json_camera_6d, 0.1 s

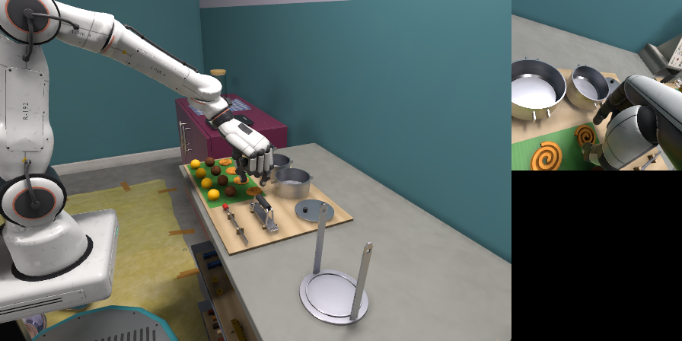R -8 25 955, 1 89 45, 93 16 -33, 23, tips 22 36 177, 21 98 179, 9 62 105, -14 57 94, -30 56 84. Base. Camera 508, 0 -89 -45
{"arm": {"position": [-0.008, 0.025, 0.955], "rotation": [0.366, -0.425, 0.828, 0.931, 0.159, -0.330], "gripper": 0.023, "thumb": [0.022, 0.036, 0.177], "index": [0.021, 0.098, 0.179], "middle": [0.009, 0.062, 0.105], "ring": [-0.014, 0.057, 0.094], "little": [-0.030, 0.056, 0.084]}, "base": [0.000, 0.000, 0.000]}

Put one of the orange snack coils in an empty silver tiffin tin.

{"arm": {"position": [-0.005, 0.031, 0.957], "rotation": [0.366, -0.418, 0.831, 0.931, 0.156, -0.331], "gripper": 0.022, "thumb": [0.021, 0.036, 0.177], "index": [0.021, 0.097, 0.178], "middle": [0.009, 0.062, 0.105], "ring": [-0.014, 0.057, 0.094], "little": [-0.030, 0.056, 0.084]}, "base": [0.000, 0.000, 0.000]}
